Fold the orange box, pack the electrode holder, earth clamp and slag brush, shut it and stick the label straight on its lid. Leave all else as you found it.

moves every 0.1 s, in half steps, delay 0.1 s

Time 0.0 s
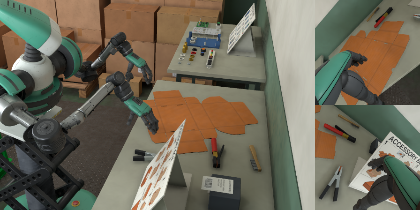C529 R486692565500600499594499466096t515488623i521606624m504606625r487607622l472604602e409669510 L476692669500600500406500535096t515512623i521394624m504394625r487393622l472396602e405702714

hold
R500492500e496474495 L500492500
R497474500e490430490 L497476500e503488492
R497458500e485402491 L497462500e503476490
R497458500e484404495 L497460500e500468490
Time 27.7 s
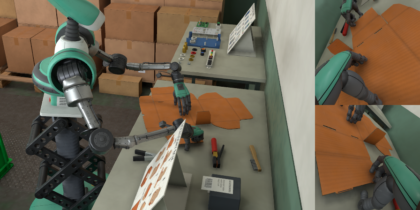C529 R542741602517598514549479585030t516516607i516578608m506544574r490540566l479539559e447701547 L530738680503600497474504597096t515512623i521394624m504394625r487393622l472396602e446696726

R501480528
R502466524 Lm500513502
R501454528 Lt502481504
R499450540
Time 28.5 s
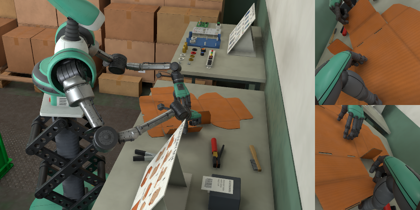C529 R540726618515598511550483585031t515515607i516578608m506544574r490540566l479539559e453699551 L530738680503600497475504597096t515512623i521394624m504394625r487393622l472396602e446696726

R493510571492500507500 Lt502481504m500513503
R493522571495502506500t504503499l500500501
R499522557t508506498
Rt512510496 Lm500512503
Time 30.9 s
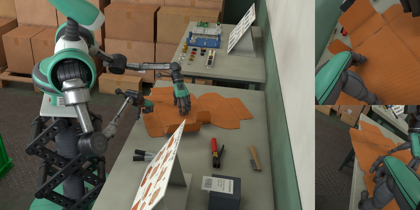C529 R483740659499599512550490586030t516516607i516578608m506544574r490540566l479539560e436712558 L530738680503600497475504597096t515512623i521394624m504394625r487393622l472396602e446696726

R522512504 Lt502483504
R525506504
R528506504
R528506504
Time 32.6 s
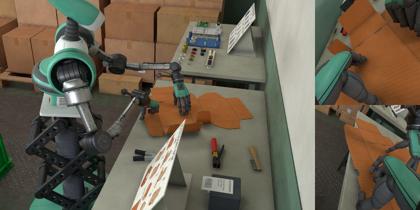C529 R490737660499599512550490586034t520512609i516578608m506544574r490540566l479539560e442712561 L530738680503600497474503597096t515512623i521394624m503394625r487393622l472396602e446696726

R532462504t490507496 Lt503486504
R538462506t490508495 Lt504487503
R524476506t500500499 Lt504488503m502509503
Rt505497501
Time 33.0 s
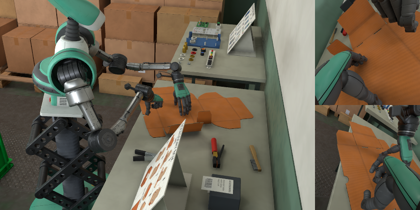C529 R495730661500599512550490586026t510520605i516578608m506544574r490540566l479539560e446710563 L531738680503600497474504597096t515512623i521394624m504394625r487393622l472396602e447696726

hold
Lt503489503
R502504501 Lm502508503
R474516495
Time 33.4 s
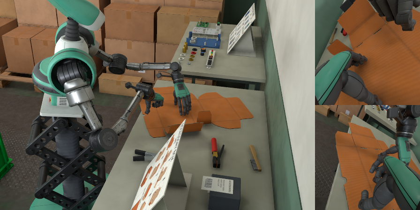C529 R495730661500599512550490586030t516516607i516578608m506544574r490540566l479539560e446710563 L531738680503600497474504597096t515512623i521394624m504395625r487393622l472396602e446696726

R438530485499496502500t500499500
R445550486 Lt502489502
R482560494
R509554502502500501500 Lm502507502
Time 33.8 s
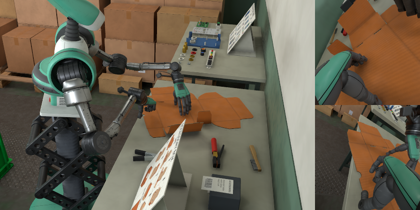C529 R486738658499599512548490587030t516516607i516578608m506544574r490540566l479539560e439711558 L531738680504600497474504596096t515513623i521394624m503394626r487393622l472396602e446696726

R518532503
R522516504 Lt503490503
R525506504
R526506505 Lm502507502
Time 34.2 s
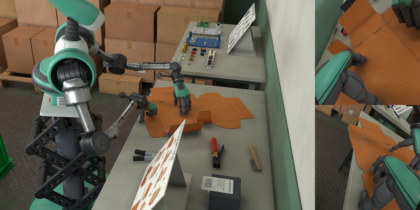C529 R489742659499599513548489587030t516516607i516578608m506544574r490540566l479539560e439711559 L531738680504600497474504596096t515512623i521394624m503394626r487393622l472396602e446696726

R528506506 Lt503491502
R524508506
Lm503506501
Rt494503499
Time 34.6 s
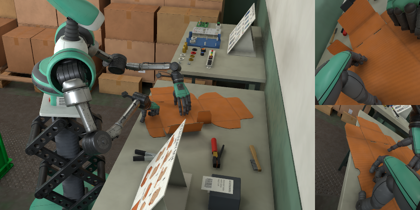C529 R490742659499599512549490587033t520513608i516578608m506544574r490540566l479539560e441711560 L530738680504600497474504596096t514513622i521394624m503395625r487393622l472396602e446696726

Rt493504499 Lt504491502
Rt493505499 Lm504506502
Rt492505499 Lt504492502
R518508503t491506498
R522506504t490507498 Lt504493502
R525500504 Lm504506503
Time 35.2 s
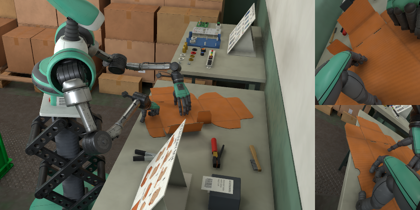C529 R490742659498599512549490587033t520513608i516578608m506544574r490540566l479539560e441711560 L530738680503600498474503596096t514512623i521394624m503394625r487393622l472396602e446696726

R526492505t489508497 Lt505494502
R526484505t488509496
R524474506t488509495 Lt506493501
R525468507t489510494 Lt506493501m505506502
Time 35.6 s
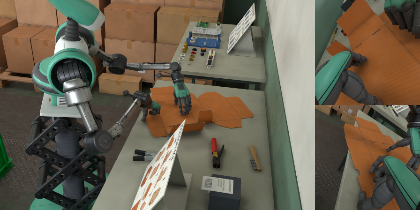C529 R492739659498599512549490587033t517513609i516578608m506544574r490540566l479539560e442711560 L531738681504600497474504596096t512514622i521394624m504394625r487393622l472396602e446696726

R527466508t490509494 Lm505505502
R534462508t490510494 Lt507495501
R538462509t491509493 Lt508495501
R537470508
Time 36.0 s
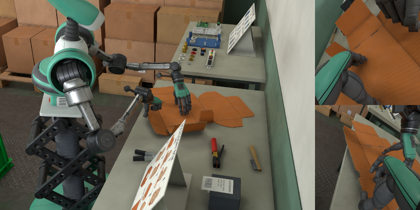C529 R494732660498599513549490587031t516515608i516578608m506544574r490540566l479539560e446710562 L531738681504600497474504596096t511513622i521394624m504393625r487393622l472396602e446696726

Rt491509493
Rt495504496 Lm504507502
Rt506494503
Rt508492504
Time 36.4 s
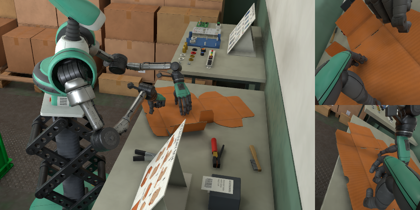C529 R498730661499599513549490587023t509523604i516578608m506544574r490540566l479539560e448709563 L531738681504600497474504596096t513513622i521394624m506393625r487393622l472396602e447696726

Rt506493503 Lm502507502
Rt503497501
R503500500
Lm502506502
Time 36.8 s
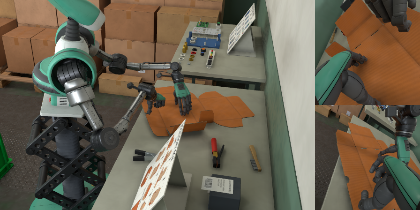C529 R497730661499599513548489587030t516516607i516578608m506544574r490540566l479539560e448709563 L531738681504600497474504597096t512513621i521394624m505394625r487393622l472396602e447696726

hold
hold
Lm502506502
hold
Lm501506502
hold
hold
Lt508494502
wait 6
R498504499e493504502 Lm502505503
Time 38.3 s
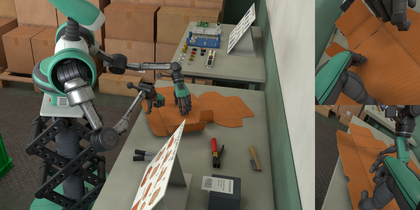C529 R497730660499599513548489587030t516516607i516578608m506544574r490540566l479539560e448709562 L531738681504600497475504597096t512514621i521394624m504394625r487393622l472396602e447696726

R475512490499496502500
R449524484499494502500
R461544485500494500500
R486558495
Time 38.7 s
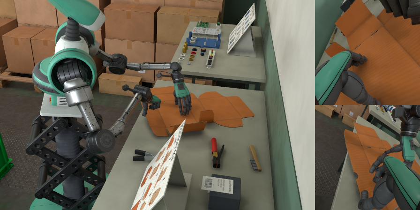C529 R489734658499599513546489588030t516516607i516578608m506544574r490540566l479539560e442710558 L531738681504600497475504597096t512513622i521394624m504394626r487393622l472396602e446696726

R503546500 Lt509494502
hold
Lm502505502
hold
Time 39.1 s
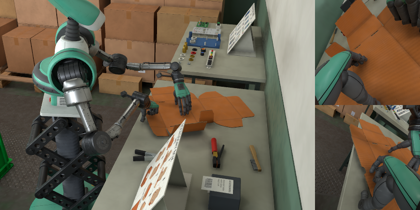C529 R489740658499599512545489589030t516516607i516578608m506544574r490540566l479539560e440711558 L531738681504600497475504597096t512514622i521394624m504394626r487393622l472396602e446696726

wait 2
R506502502 Lm502504502
hold
R506502502 Lt509494501
hold
Lt509495501m502504501
Lt508495501
